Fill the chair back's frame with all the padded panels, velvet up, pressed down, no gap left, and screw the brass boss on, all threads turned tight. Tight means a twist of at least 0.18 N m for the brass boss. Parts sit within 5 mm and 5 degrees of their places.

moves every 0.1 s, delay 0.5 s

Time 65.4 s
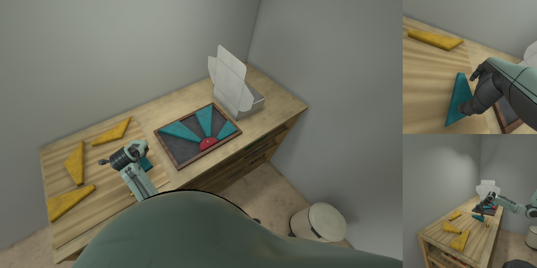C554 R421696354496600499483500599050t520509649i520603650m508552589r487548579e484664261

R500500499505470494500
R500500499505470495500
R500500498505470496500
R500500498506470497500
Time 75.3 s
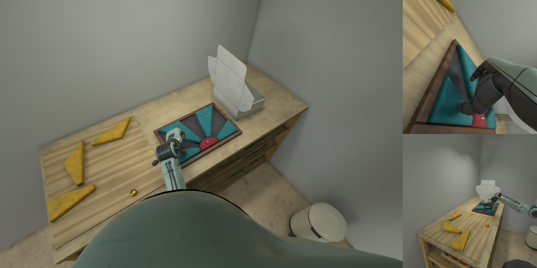C554 R473699376537590523466490594048t519510649i519602650m508552589r487549579e493665256

R502504499t503498500i500502500
R501498499501499501500t504494500i500505500
R498491498t504492500i500505500
R491483495500499502500t502493500
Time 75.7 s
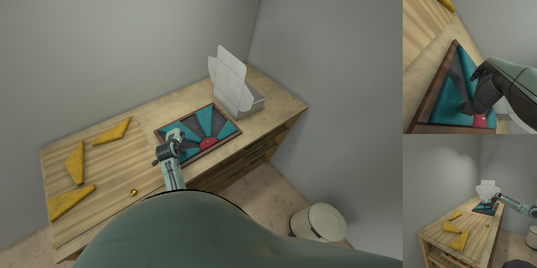C554 R473699376537590523466490594048t517510649i519602650m508552589r487549579e493665256

R482480490499499503500t499498500
R472485484498498504500t498501500i500501500
R463493479497497506500
R456498475496497507500
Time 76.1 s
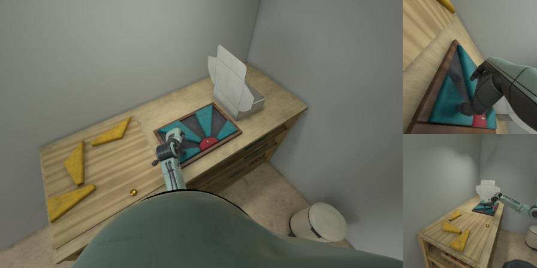C554 R473697375536590523466490593054t521506648i519606650m508552589r487549579e493665255

R452499473495496508500
R450500473495496508500
R450500472495496508500
R450500472494496508500
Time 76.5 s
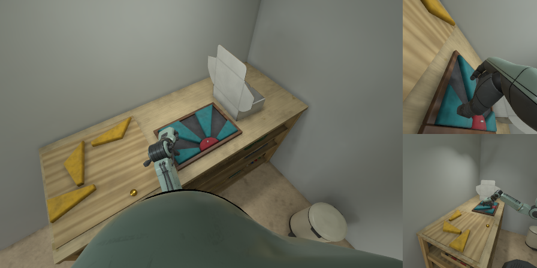C554 R461691369529593522464490593057t520504648i519608650m508552589r487549579e492665255

R450500472494497509500
R449499473494497509500
R449499473494496508500
R450500472494496508500
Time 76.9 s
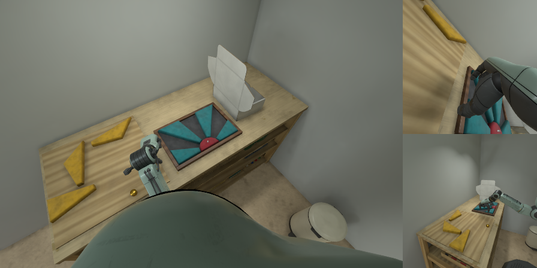C554 R438691356518597517459492591057t520504648i519608650m508552589r487549579e491665254

R450501472494496509500
R450500473494497509500
R450500473494497508500
R449499473494496508500
